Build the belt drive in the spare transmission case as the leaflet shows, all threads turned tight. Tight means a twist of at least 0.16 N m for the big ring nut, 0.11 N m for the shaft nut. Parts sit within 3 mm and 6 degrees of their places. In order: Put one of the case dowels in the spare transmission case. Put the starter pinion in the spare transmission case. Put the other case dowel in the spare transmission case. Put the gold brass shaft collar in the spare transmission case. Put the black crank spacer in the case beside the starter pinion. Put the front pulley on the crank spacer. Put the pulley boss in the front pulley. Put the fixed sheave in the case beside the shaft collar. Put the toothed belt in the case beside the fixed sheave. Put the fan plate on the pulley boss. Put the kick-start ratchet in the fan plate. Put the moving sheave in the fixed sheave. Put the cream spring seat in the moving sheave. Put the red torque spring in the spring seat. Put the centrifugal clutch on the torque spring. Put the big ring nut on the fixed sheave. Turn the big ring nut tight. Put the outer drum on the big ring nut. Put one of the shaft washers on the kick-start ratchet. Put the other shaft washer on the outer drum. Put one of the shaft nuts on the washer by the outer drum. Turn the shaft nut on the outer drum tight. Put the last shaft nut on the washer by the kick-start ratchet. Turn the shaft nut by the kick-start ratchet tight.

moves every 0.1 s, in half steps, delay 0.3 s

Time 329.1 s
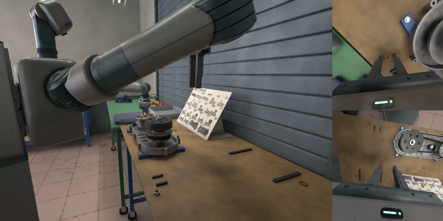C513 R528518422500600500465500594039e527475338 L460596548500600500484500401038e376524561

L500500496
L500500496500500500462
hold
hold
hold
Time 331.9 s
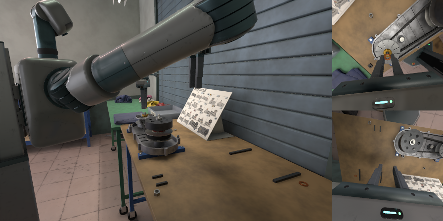C513 R528519423500600500465500594039e527475338 L464558507500600500484500401024e395502553

hold
hold
hold
L500502496
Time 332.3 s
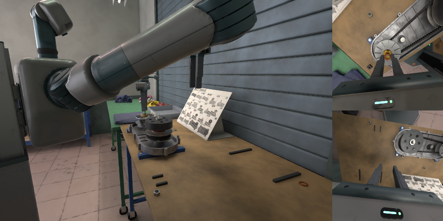C513 R528519422500600500465500594039e527475338 L464561507500600500484500401024e395504553

hold
L501506495
L502510496
L501514497
L501514497
L498514497
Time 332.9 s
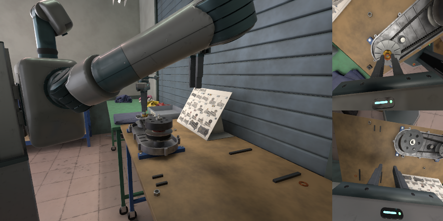C513 R528519422500600500465500594039e527475338 L464561507500600500484500401024e395504554

L498514497
L498516497
L501514497
L501514497
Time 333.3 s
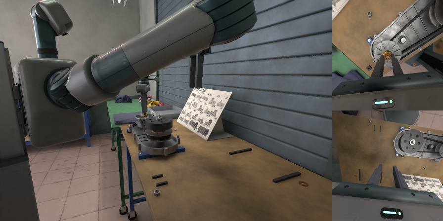C513 R528519422500600500465500594039e527475338 L464564507500600500484500401024e395505554

L501514497
L500510496
hold
hold
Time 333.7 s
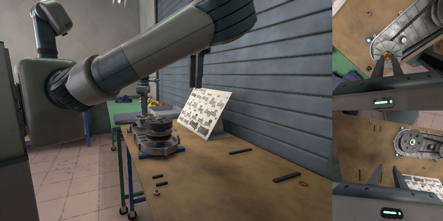C513 R528519422500600500465500594039e527475338 L464566507500600500484500401024e395507554

L500502496500502500510
L500502496500502500507
hold
hold
hold
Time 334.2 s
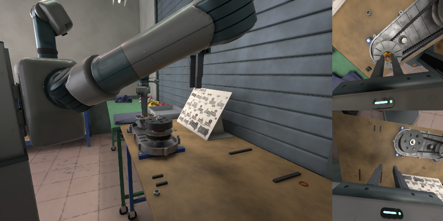C513 R528519422500600500465500594039e527475338 L464567507500600500484500401029e395508554

hold
R521516485500508500500 L500478496
R544532473500518500500 L497452499
R572550456500530500500 L483422510e475454506
R589562446500538500500 L468406524e456450513
R600568441502542499500 L449404538e434450519
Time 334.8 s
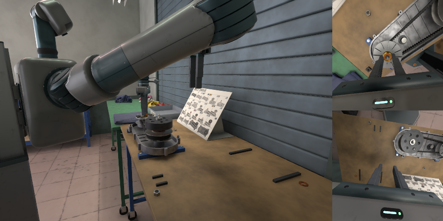C513 R528519422500600500466500594039e527476338 L464566507500600500483500401031e395507554

R603570439500544500500 L436406549e416442521
R606570440499544498500 L429410553e408440519
R606572440499544498500 L427410554e409448516
R606572440501544497500 L428412555e407446510
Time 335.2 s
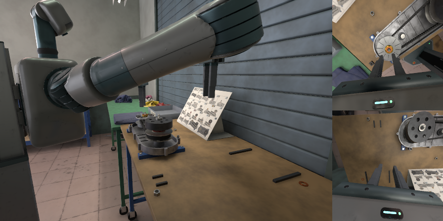C513 R542529414499600500486500599039e527483331 L460552511500600500483500401031e389498555

R606572440501544497500 L428412555e409446504
R608572439501544497500 L430414554e409440497
R606572440499544498500 L434420550e416446493
R606570440499544498500 L445432541e435460493
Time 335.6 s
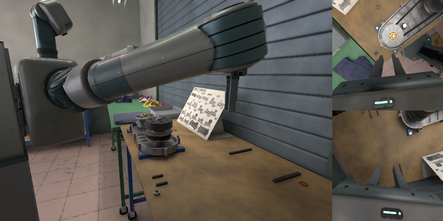C513 R560540405499600500512500599039e527491326 L447536521501600500483500401031e374487558

R606572440499546498500 L459450529e452474494
R608572439501546497500 L476470515e474484495
R609572440501544497500
R609572440501544497500
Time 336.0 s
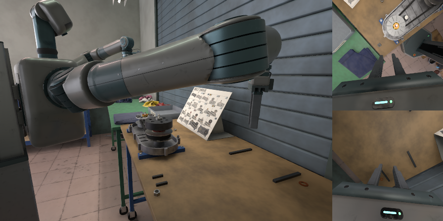C513 R579553395499600500537501593039e528496325 L436522530501600500484500401031e358477556

R606572443501544497500
R599576447500542496500
R587582454498536497500
R560582468498524497500
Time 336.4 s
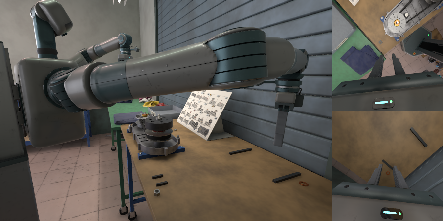C513 R595563386499600500558501581039e530499329 L433519532500600500483500401031e355473555

R533576485
R513560494501504497500
R502542496
R499526498
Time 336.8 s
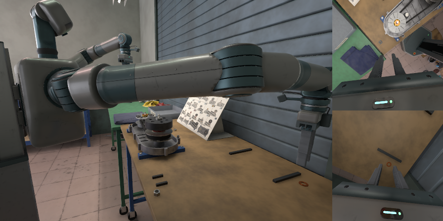C513 R612578376499600500577501564039e535505339 L433519532500600500483500401031e355473555

R499516498
hold
hold
R499504498
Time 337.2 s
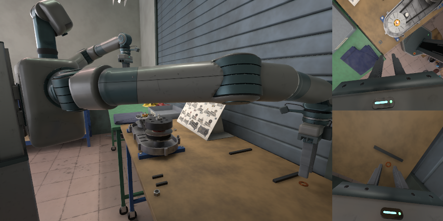C513 R613586376500600500578500563039e535508340 L433519532500600500483500401031e355473555

hold
hold
hold
hold
hold
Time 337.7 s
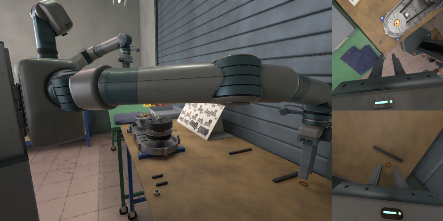C513 R614588376500600500578500563039e535509340 L433519532500600500483500401031e355473555

R496502498
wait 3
R499518498e506500525
R500534500
R502544499
R502542499
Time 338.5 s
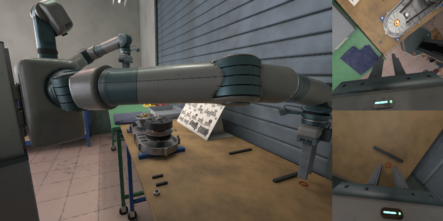C513 R613588376500600500578500563039e535509340 L433519532500600500483500401031e355473555

R499530498
hold
hold
hold
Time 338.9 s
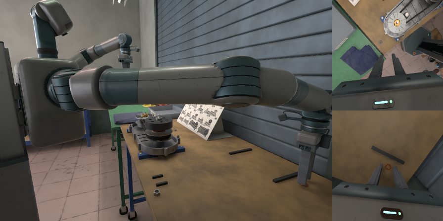C513 R613593376500600500578500563039e536510342 L433519532500600500483500401031e355473555

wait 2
R501504497
R499508498
R499512498
R499514498
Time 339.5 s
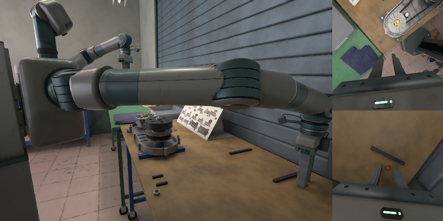C513 R613595376500600500578500563039e536511342 L433519532500600500483500401031e355473555

R499502498
hold
hold
hold
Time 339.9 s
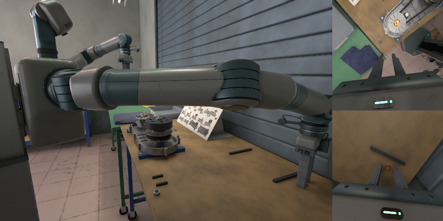C513 R614596376500600500578500563039e536511342 L433519532500600500483500401031e355473555

hold
hold
R499502498500500500460
hold
hold
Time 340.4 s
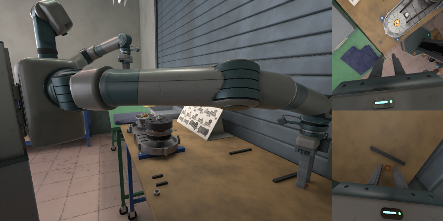C513 R614596376500600500578500563039e536511342 L433519532500600500483500401031e355473555

R500502496
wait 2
R498498497
R498474497
R493446500
R472424512502496499500
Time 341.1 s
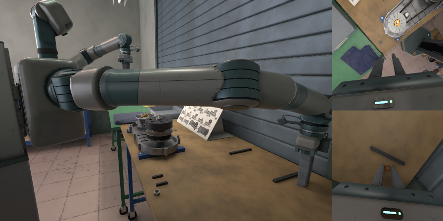C513 R614596376500600500578500563024e536511342 L433519532500600500484500401031e355473555

R447416525500492500500 L498500497
R418426538500486500500
R398440548501482502500
R388454554501480502500
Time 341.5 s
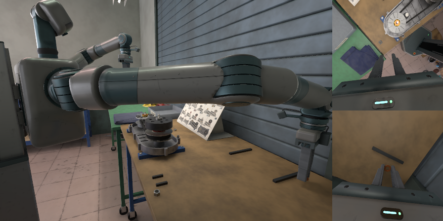C513 R612589377500600500578500563024e535508339 L433519532500600500483500401031e355473555

R383458555501480502500
R382460556499482503500e491480485
R382460556499482503500
R383460558500480504500
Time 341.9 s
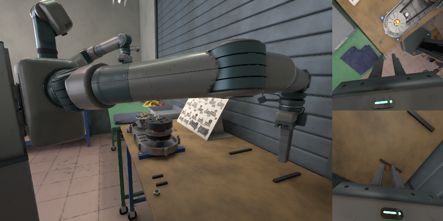C513 R599578384501600500572499569024e531503328 L433519533500600500483500401031e355473555

R383460558500480504500
R382460556500480504500
R383460558501480502500e508470528
R383460558501480502500
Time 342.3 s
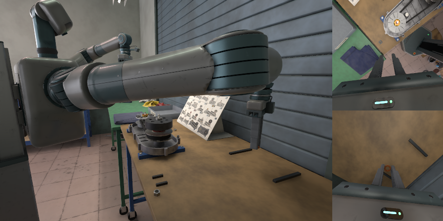C513 R577570396502600500563499578024e528501323 L433519533500600500483500401031e355473555

R383460558501480502500
R381458559500480504500
R381458559500480504500
R381460559500480504500e516452565
